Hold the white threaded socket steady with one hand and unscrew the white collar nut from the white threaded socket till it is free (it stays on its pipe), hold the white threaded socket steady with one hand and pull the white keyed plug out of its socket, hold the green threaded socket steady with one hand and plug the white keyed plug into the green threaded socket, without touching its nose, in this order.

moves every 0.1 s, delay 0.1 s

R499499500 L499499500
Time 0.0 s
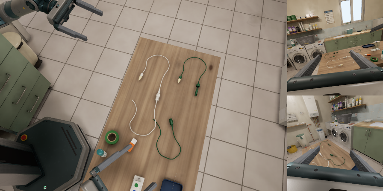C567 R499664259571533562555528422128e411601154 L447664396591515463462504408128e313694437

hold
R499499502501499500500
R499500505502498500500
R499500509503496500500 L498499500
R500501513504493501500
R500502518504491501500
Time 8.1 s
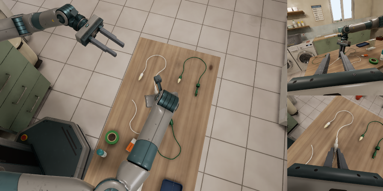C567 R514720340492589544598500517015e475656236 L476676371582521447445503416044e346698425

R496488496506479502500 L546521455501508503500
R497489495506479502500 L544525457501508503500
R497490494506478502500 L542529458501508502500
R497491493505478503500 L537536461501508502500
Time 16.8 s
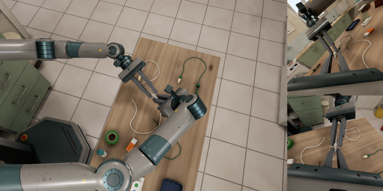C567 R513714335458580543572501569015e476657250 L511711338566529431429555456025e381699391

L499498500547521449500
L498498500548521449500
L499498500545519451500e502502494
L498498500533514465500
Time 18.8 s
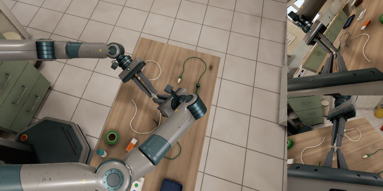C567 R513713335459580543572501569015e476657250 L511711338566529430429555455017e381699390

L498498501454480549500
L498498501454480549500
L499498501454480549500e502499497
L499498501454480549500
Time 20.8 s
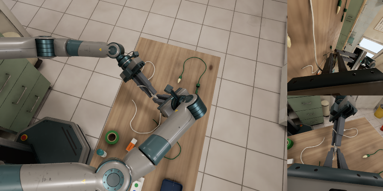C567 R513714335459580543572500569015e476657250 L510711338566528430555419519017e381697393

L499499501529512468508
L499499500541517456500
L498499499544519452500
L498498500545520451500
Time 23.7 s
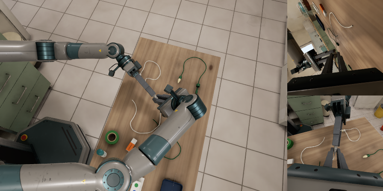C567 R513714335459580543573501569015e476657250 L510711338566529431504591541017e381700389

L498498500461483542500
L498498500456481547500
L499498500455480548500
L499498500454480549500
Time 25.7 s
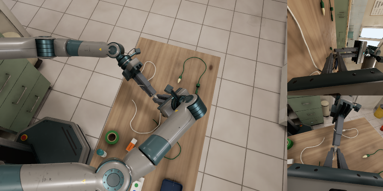C567 R513714335459580543573500569015e476657250 L510711338565528430541409502017e381697393

hold
hold
hold
hold
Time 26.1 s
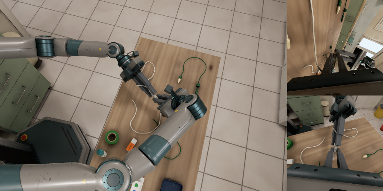C567 R513714335459580543573500569015e476657250 L510711338565528430555419519017e381697393

hold
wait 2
L499499501515506484510
L499499501530512468508
L499499500541517456500
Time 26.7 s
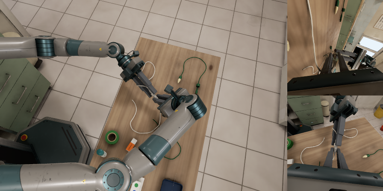C567 R513714335458580543573501569015e476657250 L510711338566528430549414511027e381697393

L498499499545519452500
L498499499546520451500
L498499500546520450500
L498499500546520450500
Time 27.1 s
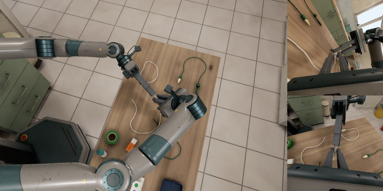C567 R513714334458580543572501569015e476657250 L510711338566529430496409458025e381697393

L498499500545520450500
L498499500545520451500
L498499500545520451500
L499498501546520451500
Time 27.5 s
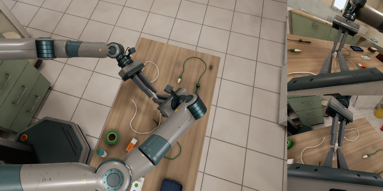C567 R513714335458580543572501569015e476657250 L510711338566529430443459429025e381698392

L499498501546520450500
L499498501546520450500
L498499500546520450500e502503493
L498499500546520451500
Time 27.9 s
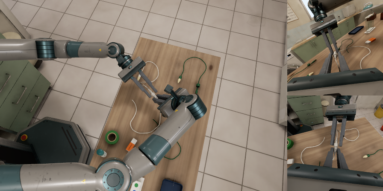C567 R513714335458580543572501569015e476657250 L510711338566529431425534443025e381698391

L498498500545520451500
L498498500545520451500
L498498500545520451500
L498499500546520450500
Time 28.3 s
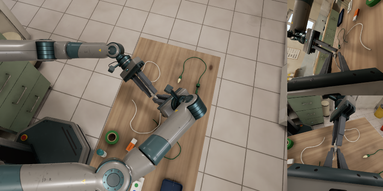C567 R513714335458580543572501569015e476657250 L510711338566529430453588492025e381699390

L499499500544519453500
L499499500532514466500
hold
L498498500
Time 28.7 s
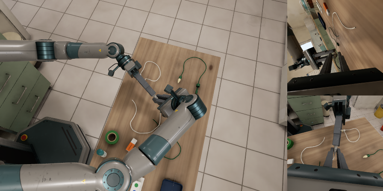C567 R513714335458580543572501569015e476657250 L510711338566529431501592539025e381700390

L498498500501500498475
hold
hold
hold
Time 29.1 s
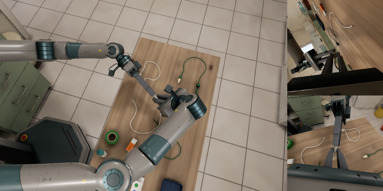C567 R513714335459580543572501569015e476657250 L510711338566529431504591541017e381700390

L498499500498499502500
L498499500486494516500
L498499500471488531500
L498499500460483542500e503499496
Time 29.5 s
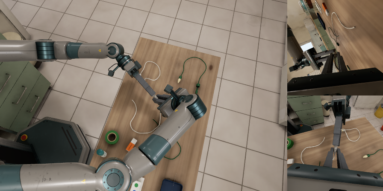C567 R513714334459580543572501569015e476657250 L510711338566529431495594534017e381700390

L498499500456481547500
L498498500455480548500
L498498500454480549500
L499498500454480549500
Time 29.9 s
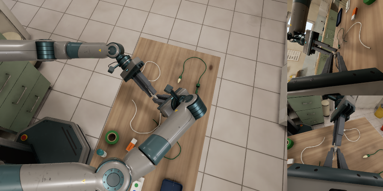C567 R513714334458580543572501569015e476657250 L510711338566529431445581481017e381699390

L499498501454480549500
L499498501454480549500
L499498501454479549500e502500498
L499498500455479549500
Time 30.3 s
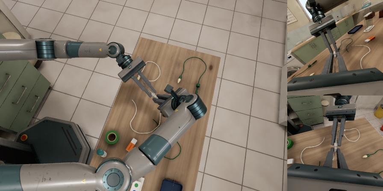C567 R513713335459580543572500569015e476657250 L510711338565529430424519437017e381698391

L499498500455479549500
L499498501455479549500
L499498501454479549500
L499498501454479549500
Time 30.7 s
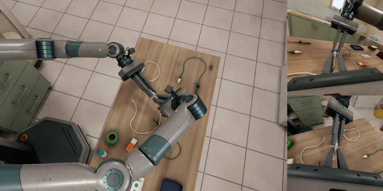C567 R513713335459580543572500569015e476657250 L510711338565529430451446432017e381698391

L499499501454479549500
L499499501455480549500
L499499501455480549500
R497498500500500500500 L499499501455480550500e503497499
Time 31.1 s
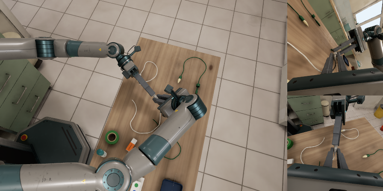C567 R513714335459580543573500569015e476657250 L510711338565528430506405469017e381698392

L499499501457480547500
L499499501469486534500
hold
L499500501494497507500
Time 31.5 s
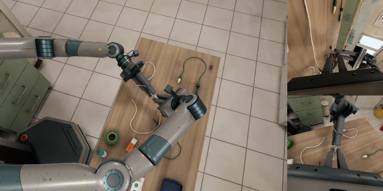C567 R513714335459580543573500569015e476657250 L510711338566528430552416516017e380698393

hold
hold
hold
L499500501516506484510
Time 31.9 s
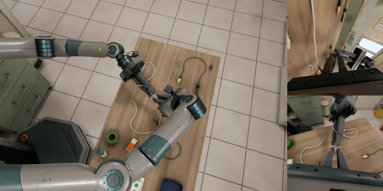C567 R513714335459580543573500569015e476657250 L510711338566528430555419520017e380697393

L499500501530512468508
L499499500542517456500
R499499500 L499499500545519452500
L499498500546520451500
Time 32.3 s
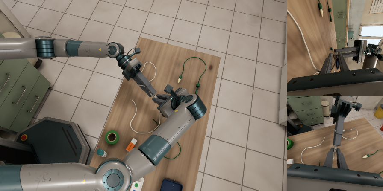C567 R513713335458580543572500569015e476657250 L510711338566528430525404485025e381698393

L498499500545520451500
L498499500545520451500
L498499500545520450500
L498498500546520450500
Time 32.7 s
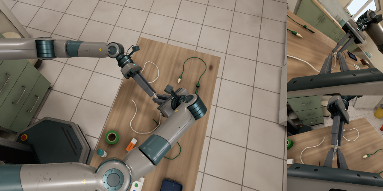C567 R513714335458580543573500569015e476657250 L510711338566529430467428439025e381698392

L499498501546520450500
L499498501546520451500
L499498501546520451500
L498498500546520451500
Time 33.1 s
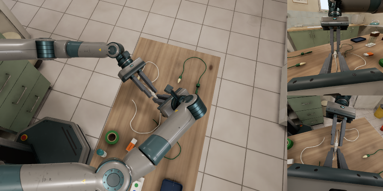C567 R513714335459580543573500569015e476657250 L510711338566529430428496431025e381698391

L498498500545520450500
L498499500545520450500
L498499500545520450500
L498499500546520451500
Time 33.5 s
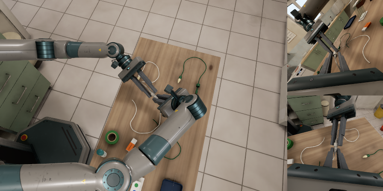C567 R513714335459580543573500569015e476657250 L510711338566528430434566464025e381699391

L498498500546520451500e503501494
L498498500546520451500
L499499500544519453500
L499499500531513466500
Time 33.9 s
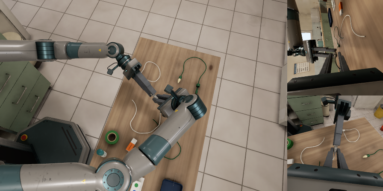C567 R513714335459580543573500569015e476657250 L510711338566529431480596520025e380700390

L499499500517507481500
L498498500
L498498500502501498475
hold
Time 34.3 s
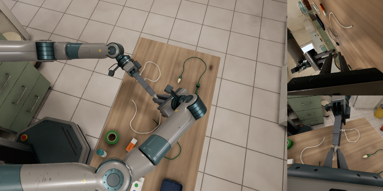C567 R513714335458580543573500569015e476657250 L510711338566528431504591541025e380700390

hold
hold
L498499500497499503500
L498499500486494515500
L498499500473488529500
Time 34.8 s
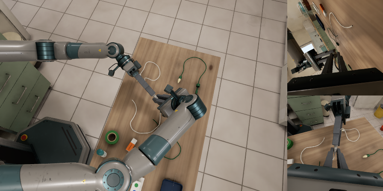C567 R513714335459580543573500569015e476657250 L510711338566529431504591541017e380700390

L498498500462484540500
L498498501458482545500
L498498501456481547500
L498498501456481547500e502499497
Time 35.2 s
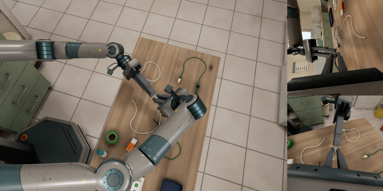C567 R513714335459580543573501569015e476657250 L510711338566529431464593504017e380700390

L498498501456481547500
L498498501456481547500
L498498501456480547500
L498498501457480547500
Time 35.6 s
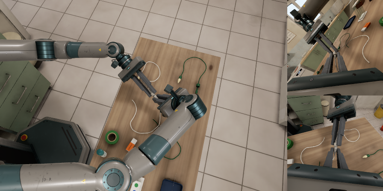C567 R513714335459580543572500569015e476657250 L510711338565529430428551454017e381699391

L498498501457480547500
L498498501456480546500
L498498501456480546500
L498498501456480547500
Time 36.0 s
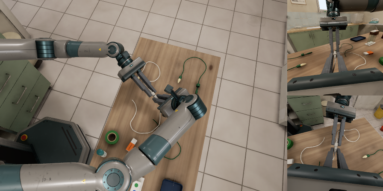C567 R513713335458580543572500569015e476657250 L510711338565529430433481429017e381699392

L498498501457481547500e502498499
L498498501457481547500
L498498501457481547500
L498498501456480547500
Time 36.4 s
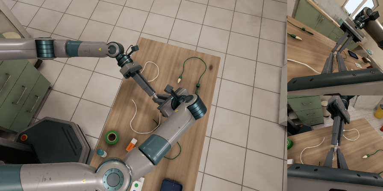C567 R513714335458580543572500569015e476657250 L510711338565528430475421444017e380698392

L498498502456480547500
L498498501459481545500
L498499501470487532500
hold
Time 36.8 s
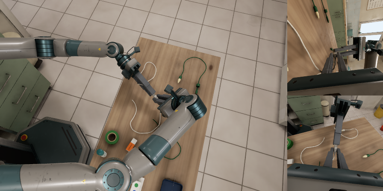C567 R513714335459580543573500569015e476657250 L510711339566528430531405491017e380698393

L498499500
hold
L498498500500500501500
hold
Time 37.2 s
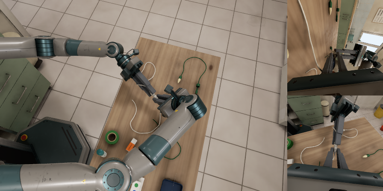C567 R513714335459580543573500569015e476657250 L510711339566528430545411507017e380698394

hold
L499499500
hold
hold
L498499500513505485510
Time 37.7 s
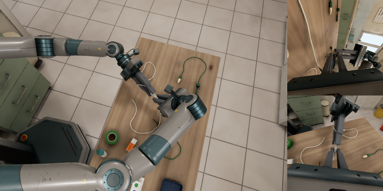C567 R513714335459580543573500569015e476657250 L510711339566529430545411506017e380697394

L498498500526511471509
L498499500537516460500
L498498501540518457500
L498498501541518456500
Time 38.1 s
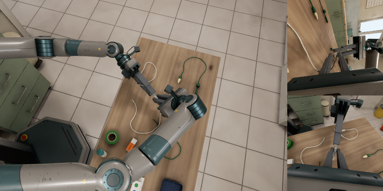C567 R513714335458580543572500569015e476657250 L509711339566528430515404475026e380698394

L498498501541518456500
L497498500541518455500
L497498500541518455500
L498499500541518455500
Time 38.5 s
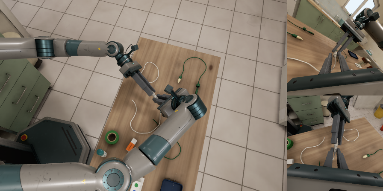C567 R513714335458580543573500569015e476657250 L509711339566529430463432437026e380698393

L498498501540517457500e501503494
L495497504533514464500
L493495506524511473500
L493496506514507485500
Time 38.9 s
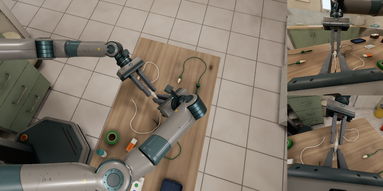C567 R513714335458580543573500569015e476657250 L509711339566529431431487429026e379699392

L495497504507503493500
hold
hold
hold
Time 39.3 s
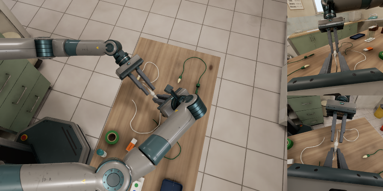C567 R513714335458580543573500569015e476657250 L508710341566529431427500431026e378700394

L498499500500500500474
hold
hold
hold
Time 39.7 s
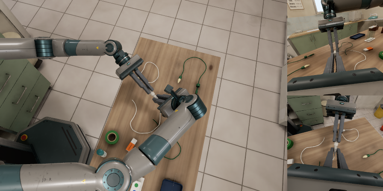C567 R513714335458580543572501569015e476657250 L508710341566529431427500431009e378700394

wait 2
L497498502
L496497503
L495497504
L494497505
L494497505
L494496505
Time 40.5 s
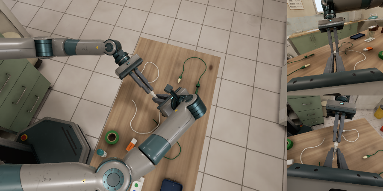C567 R513713335458580543572501569015e476657250 L507710341566529431428500431009e378700394

L494496506
L493496506
L493496506
L493496506
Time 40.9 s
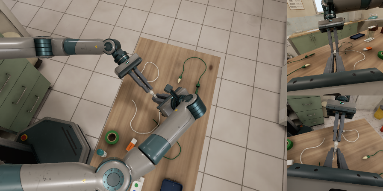C567 R513713335458580544572500569015e476657250 L506709342566529431428500431009e377700395

L494496504
L495496504
L493496506
L492496507
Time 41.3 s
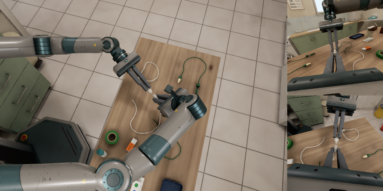C567 R513714335459580543573500569015e476657250 L504709344566529431427500431009e375700397

L493496506
hold
hold
hold
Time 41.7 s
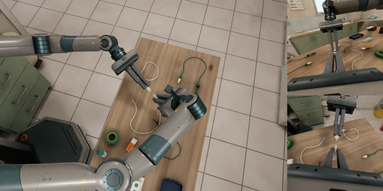C567 R513714335459580543573500569015e476657250 L503708346566529431427500431009e374701399

hold
R500501502498507498500
R501504505497514497500
R502506506496520497500
R501505507496522497500e500500479
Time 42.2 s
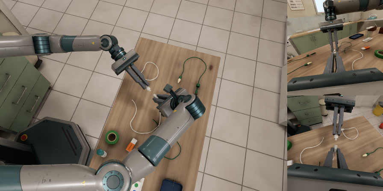C567 R514714335462582544577501564015e476657247 L503708346566529431427500431009e374700399

R502505506496522497500e500498481
R502506506496522497500e500497484
R503506506496522497500
R503507505495522498500
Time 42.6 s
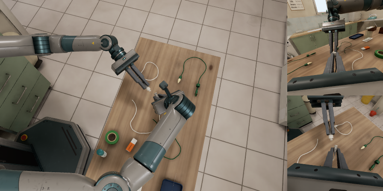C567 R515717337477585547590500543015e476657239 L503708346566529431427500431009e374701399

R502507504495522498500
R502507503495522499500
R502508502495522499500
R502508501495521499500
